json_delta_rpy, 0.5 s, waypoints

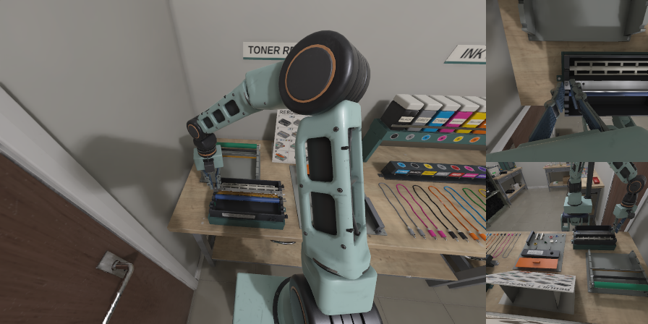R 410 294 1016, 0 -1 -100, 27 -96 1, 15. Base. Camera 2 141 1562, 71 6 -70, 8 -100 0

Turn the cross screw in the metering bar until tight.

{"arm": {"position": {"x": -0.6, "y": 0.4, "z": -12.6}, "rotation": {"roll": 0.0, "pitch": 0.0, "yaw": 11.6}}, "base": {"forward": -0.1, "left": 0.0, "turn_left": 0.0}}
